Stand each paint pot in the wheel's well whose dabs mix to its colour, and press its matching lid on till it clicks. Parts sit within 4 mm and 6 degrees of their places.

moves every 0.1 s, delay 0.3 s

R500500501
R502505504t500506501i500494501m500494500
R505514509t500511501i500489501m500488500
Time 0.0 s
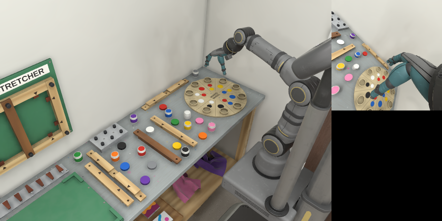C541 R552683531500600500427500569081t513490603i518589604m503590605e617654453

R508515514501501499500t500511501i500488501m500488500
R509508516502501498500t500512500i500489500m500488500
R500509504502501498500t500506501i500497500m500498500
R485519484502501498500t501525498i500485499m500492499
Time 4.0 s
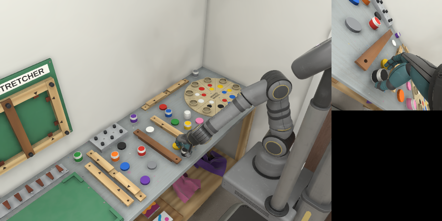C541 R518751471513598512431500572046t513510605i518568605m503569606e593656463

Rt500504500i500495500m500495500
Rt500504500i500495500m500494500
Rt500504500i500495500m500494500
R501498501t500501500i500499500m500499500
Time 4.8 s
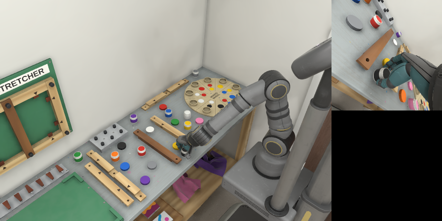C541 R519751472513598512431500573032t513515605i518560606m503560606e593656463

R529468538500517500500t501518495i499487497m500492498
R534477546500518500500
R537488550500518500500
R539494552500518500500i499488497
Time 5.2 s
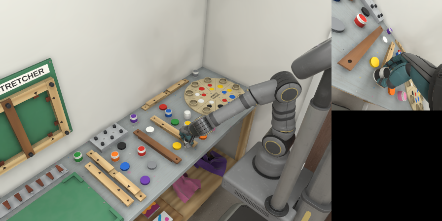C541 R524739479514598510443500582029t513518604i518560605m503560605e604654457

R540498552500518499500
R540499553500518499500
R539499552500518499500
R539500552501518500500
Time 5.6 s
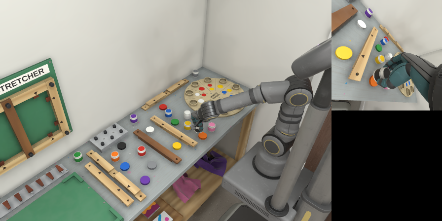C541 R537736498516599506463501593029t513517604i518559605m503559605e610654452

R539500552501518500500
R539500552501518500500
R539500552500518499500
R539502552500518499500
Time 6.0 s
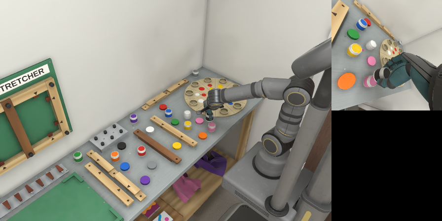C541 R551735517517599502485500599029t513517604i517559605m503559605e610654454

R538509550500519500500
R534517546501518500500
R522523530501513500500
R510525515
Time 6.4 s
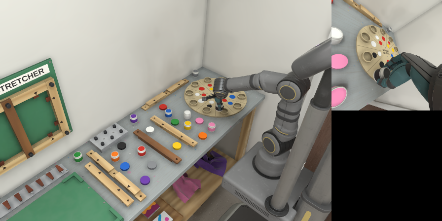C541 R565737536517598498508501600029t513517604i517559605m503559605e606654461

R502519503
hold
hold
hold
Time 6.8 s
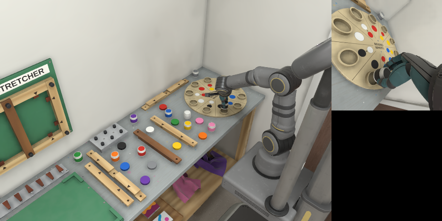C541 R570745544517598496520500598029t513517604i517559605m503559605e603655469

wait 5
R500501499
R500502498
R500504497
R500505497
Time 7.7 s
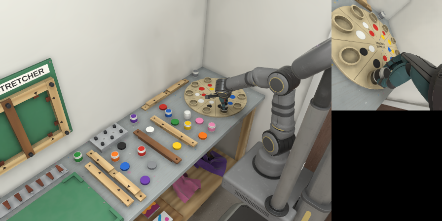C541 R570745543517598496520500598029t513517604i517559605m503559605e603655469

R500506498
R500506500
R501507501
R501507501
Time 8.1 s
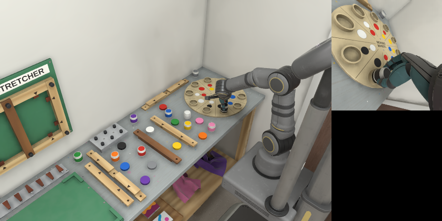C541 R570747542517598497519500598029t513517604i517559605m503559605e603655469

R500506500t501513497i500492498m501495498
R500504500t500504500i500498500m500499500
Rt500499500i500501500m500501500
Rt500499500i500501500m500501500
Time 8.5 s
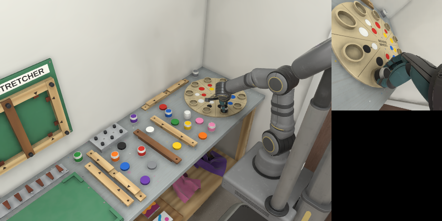C541 R570749542517598496519500598029t513517604i517559605m503559605e602656471

Rt500499500i500502500m500502500
Rt500498500i500503500m500503500
Rt500494500i500507500m500507500
Rm500507500
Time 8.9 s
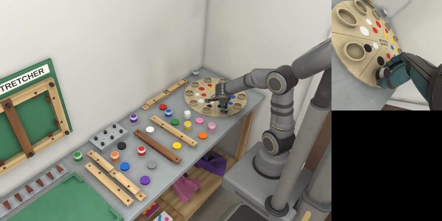C541 R570750542517598496520500598033t513515605i518561605m503560605e602656471

Rt500497500
hold
hold
hold
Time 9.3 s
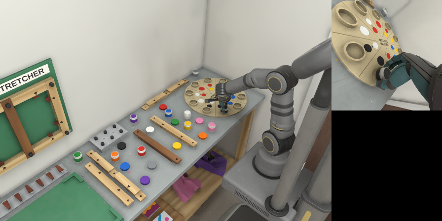C541 R570750542517598496520500598044t512510605i518567605m503567606e602656471

R498488501
R493476501500500501500t500498500i500502500m500502500
R477468500501499502500
R460470499501498503500i500502500
R445479498501498504500
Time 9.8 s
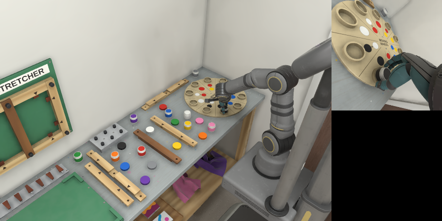C541 R570748542517598496519500598045t512510605i518568605m503569606e603655469

R438488497500498504500
R435495497500498504500
R434498498501498505500
R434500498501498505500
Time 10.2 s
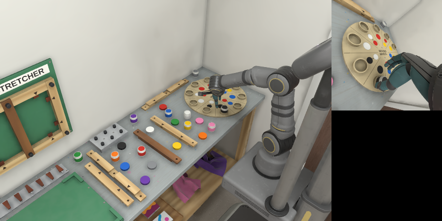C541 R555738541513599498518500598049t512509605i518570605m503570606e599656472

R435500498501498505500
R435501497501498505500e468522524
R435501497501498505500
R437504498501498504500
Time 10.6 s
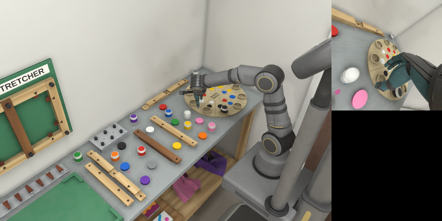C541 R531738539508600499515500599049t512509605i518570605m503570606e588662480

R441508498501498504500
R458516499501498504500
R477521500
R492516501
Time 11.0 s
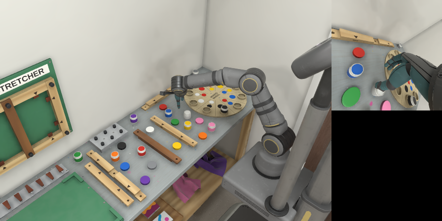C541 R508738538503600499513500599049t512509605i518570605m503570606e575672486

R498508500
hold
hold
hold
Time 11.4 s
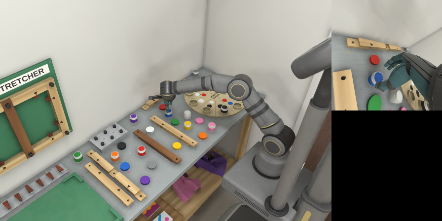C541 R499745537501600500512500599049t512509605i518570605m503570606e570677488

hold
hold
R501499501
R502499501
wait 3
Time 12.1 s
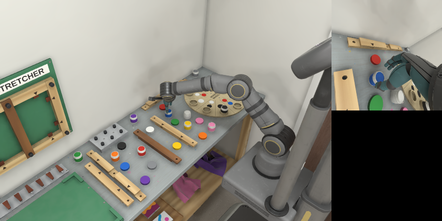C541 R499745537500600500512500599049t512509605i518570605m503570606e571676487

R501506499
R501512498
R501517498
R501516498t500503500i500497500m501497500
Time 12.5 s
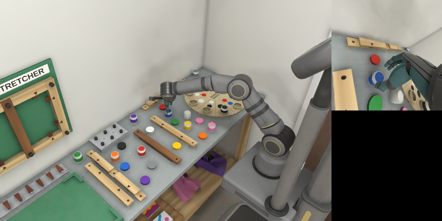C541 R499745537500600500512500599049t512509605i518570605m503570606e571676487

R501512499t500505500i500495500m501495500
R501507500m500495500
R501504501t500505500i500495500m500494500
Rt500504500i500495500m500494500
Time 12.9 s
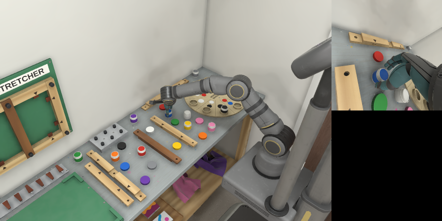C541 R499751536500600500512500599045t512510605i518568605m504568606e570677488

Rt500504500i500495500m500494500
Rt500504500i500495500m500494500
Rt500504500i500495500m500494500
R500498500t500503499i500498499m500499499
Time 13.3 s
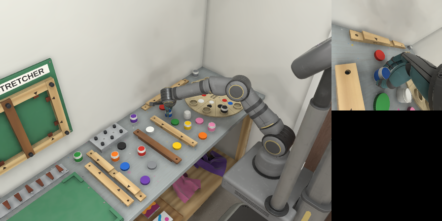C541 R499752536500600500512500599034t513515605i518562605m504561606e569678488

R502487501500501500500t501511498i500495499m500498499
R505475502500502500500t501518496i500491498m500496498
R519464507500503500500t501519496i499489498m500494498
R534462512500504500500i499488497m500492498
R549468517499505500500i499487497
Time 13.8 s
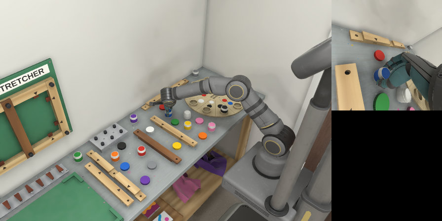C541 R500750536500600500512500599031t513517604i518560605m503559605e570676487

R558478520500506500500
R562488521500506500500
R564494522500506500500
R564498523499506499500
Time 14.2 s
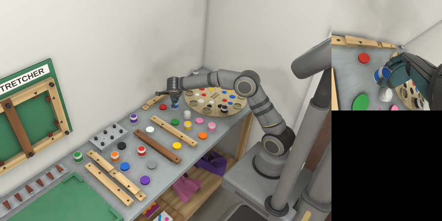C541 R512738541500600500517500598029t513517604i518560605m503558606e581667485

R564499522499506499500
R564499522500506499500
R564499522500506500500
R564500523500506500500
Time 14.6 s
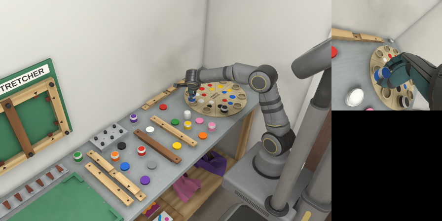C541 R535735550500600500525500597029t513517605i518559605m503558606e592661481

R564500523500506500500
R564500522500506500500
R564499522500506499500
R564500522500506499500
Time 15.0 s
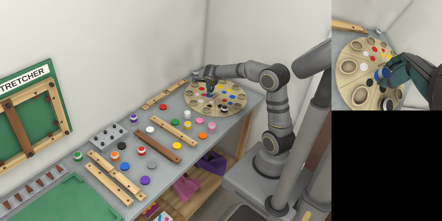C541 R558735558500600500532500595029t513517605i518559605m503558606e600658477

R563501523500506500500
R562508522500506500500
R557515520500506500500e511504514
R539523513
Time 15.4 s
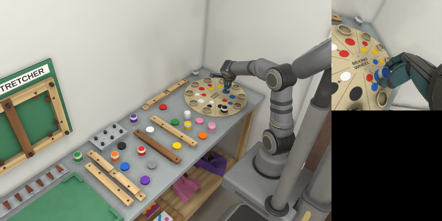C541 R581735567500600500539500592029t513517605i518559605m503558606e604657477

R519526506
R504519502
hold
R499502500
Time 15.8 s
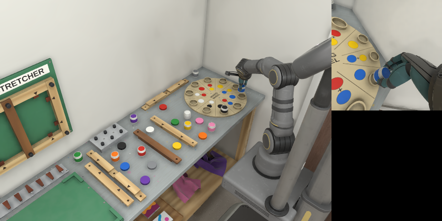C541 R599741574500600499544501590029t513517605i518559605m503558606e607659482

hold
hold
hold
hold
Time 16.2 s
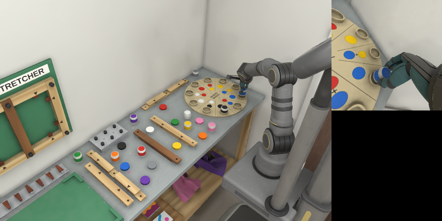C541 R599745574500600500544500590029t513517605i518559605m503558606e606659483

R500501500
R500503500
R500505499
R500506499
R500506499
R500506500
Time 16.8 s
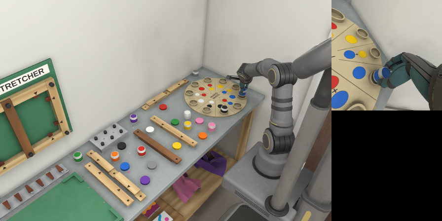C541 R599746574500600500544500590029t513517605i518559605m503558606e606659484

R500506500
R499507501
R499506500t500510498i500493499m501496499
Rt500501500i500499500m500499500
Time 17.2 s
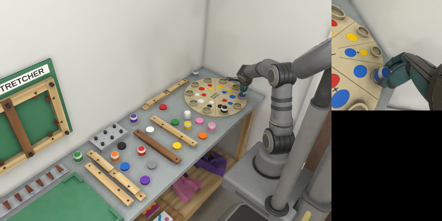C541 R599748573500600500544500590029t513517605i518559605m503558606e606660484

Rt500499500i500501500m500501500
Rt500499500i500502500m500502500
Rt500499500i500502500m500502500
Rt500498500i500503500m500503500
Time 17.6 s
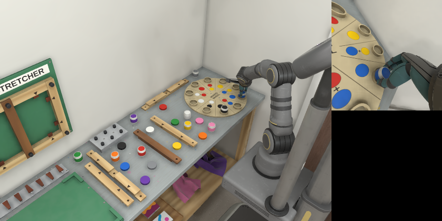C541 R599750573500600500544500590031t512516605i518560606m503559606e605660485

R500500501t500493500i500507500m500508500
Rt500495500i500506500
Rt500497500
hold
hold
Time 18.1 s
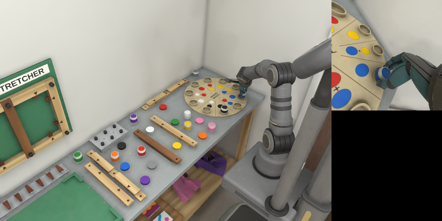C541 R599750573500600500544500590041t512512605i518566606m503565606e605660485

hold
R500491500
R499481500t501498500i500502500m500502500
R496469498
R492464495
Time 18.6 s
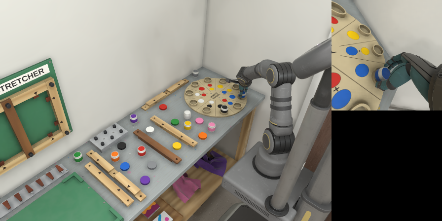C541 R599749573500600500544500590046t512510605i518568606m503568606e606660485

R486470490t500499500
R482480487
R485491489
hold
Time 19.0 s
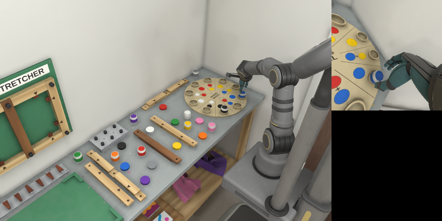C541 R597738572500600500544500590049t513508605i518570606m503570606e606657479

R498499499
hold
hold
hold
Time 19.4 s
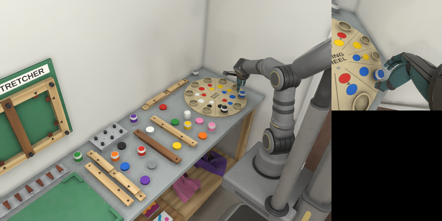C541 R593736569500600500544500590049t513508605i518570606m503570606e606657476

hold
R500501500
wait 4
B503506501
B508517502
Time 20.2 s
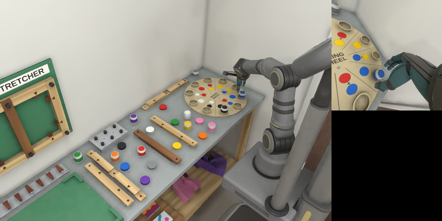C541 R593736569500600500544500590049t513508605i518570606m503570606e606657476

B513529503
B518540503
B521548504
B524554505
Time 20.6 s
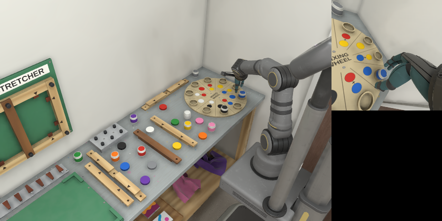C541 R586736566500600500544500590049t513508605i518570606m503570606e599657473

B525557506
B526558506
B525555505
B522550504
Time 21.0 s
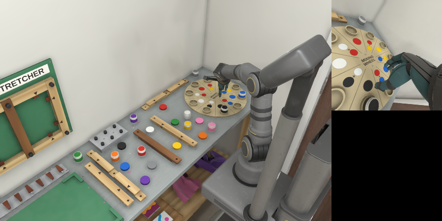C541 R561736556500600500542500591049t513508605i518570606m503570606e576657463

B518542504
R501500501 B514533503
B510521502
B505509501
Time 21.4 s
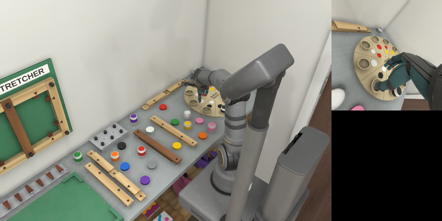C541 R537736545500600500541500591049t513508605i518570606m503570606e554657453

hold
hold
hold
hold
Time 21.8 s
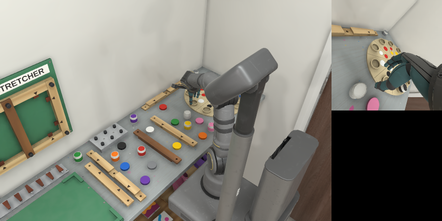C541 R531736543500600500541500591049t513508605i518570606m503570606e548657451

hold
hold
R494502493500501500500
R487504485500502500500
R479509477500503500500
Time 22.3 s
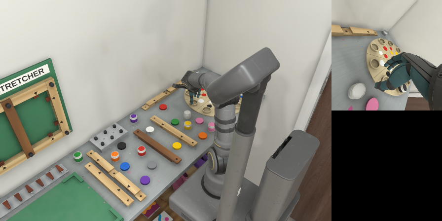C541 R532736543500600500541500591049t513508605i518570606m503570606e548657451

R476514474500503500500
R482520481
R491521490
R497516497
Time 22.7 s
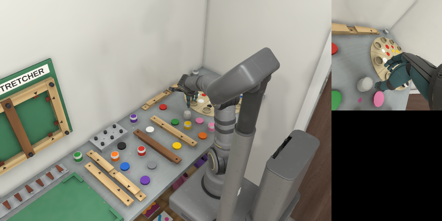C541 R526739536500600500544500590049t513508605i518570606m503570606e547656449

hold
hold
R500500501
hold
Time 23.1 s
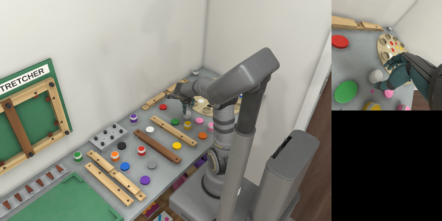C541 R523745533500600500544500590049t513508605i518570606m503570606e546656450

R500500501500501500500
hold
R500503501
R500509503
R500514503
R499517503
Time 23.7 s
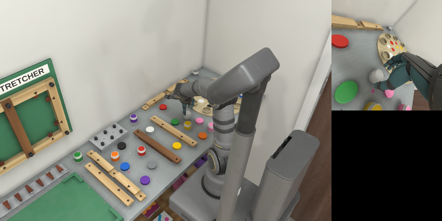C541 R523745533500600500545500589049t513508605i518570606m503570606e546657450

R499515502t500505500i499496500m500494500
R500510501
R500505500i500496500m500494500
R500502500t500504500i500495500m500494500
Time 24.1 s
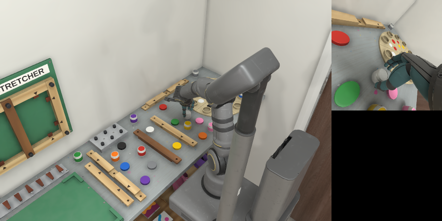C541 R523750534500600500545500589048t513509605i518569606m503569606e545658454

Rt500504500i500495500m500493500
Rt500504500i500494500m500493500
Rt500505499i500494499m500493499
Rt499500500i500493500m500498499
